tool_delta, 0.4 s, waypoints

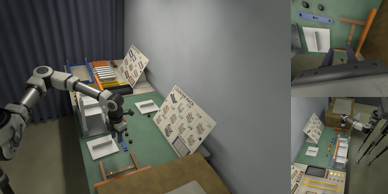R -104 732 721, 1 100 -1, 72 -2 -69, 38. Base. Camera 908, 3 55 84, 100 -6 0

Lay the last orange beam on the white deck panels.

R446618611500499544500 B500500500
